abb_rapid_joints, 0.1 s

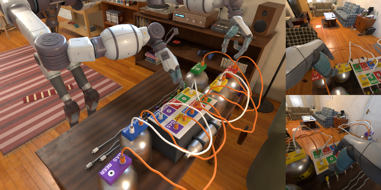R joints 100 13 -85 83 30 -88 127, 886 110 256, 37 28 -88, 67 -74 4, 23, tips 21 28 153, 22 89 155, 9 54 92. L joints 110 33 -77 35 104 -62 8, 1016 341 355, -11 -49 -87, -99 -1 13, 24, tips 22 -27 153, 22 -88 155, 8 -55 94. Torso joints 480. Base. Camera 1249 -584 781, -51 59 -63, 76 65 -1
T_ROB_R: MoveAbsJ [100.1,12.5,-85.0,82.7,30.0,-88.0,126.9], vmax, fine, tool0;
T_ROB_R: g_MoveTo 23.5;
T_ROB_R: Set_thumb [20.9,27.8,153.0];
T_ROB_R: Set_index [22.2,88.9,155.0];
T_ROB_R: Set_middle [8.9,54.3,92.1];
T_ROB_L: MoveAbsJ [109.5,33.1,-76.7,35.3,103.6,-62.4,8.3], vmax, fine, tool0;
T_ROB_L: g_MoveTo 24.0;
T_ROB_L: Set_thumb [21.5,-27.1,153.2];
T_ROB_L: Set_index [22.1,-88.4,154.6];
T_ROB_L: Set_middle [8.5,-54.6,93.5];
Set_torso [479.8];
Set_base [0.0,0.0,0.0];

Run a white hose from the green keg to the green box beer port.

T_ROB_R: MoveAbsJ [101.8,16.4,-86.0,88.0,32.9,-91.9,122.3], vmax, fine, tool0;
T_ROB_R: g_MoveTo 24.1;
T_ROB_R: Set_thumb [21.0,27.5,153.0];
T_ROB_R: Set_index [22.5,89.3,154.9];
T_ROB_R: Set_middle [8.9,54.4,92.2];
T_ROB_L: MoveAbsJ [111.0,41.5,-80.3,50.7,99.1,-61.3,14.9], vmax, fine, tool0;
T_ROB_L: g_MoveTo 23.8;
T_ROB_L: Set_thumb [21.6,-27.3,152.9];
T_ROB_L: Set_index [22.5,-89.0,154.6];
T_ROB_L: Set_middle [8.4,-54.4,93.0];
Set_base [-0.2,0.0,0.0];
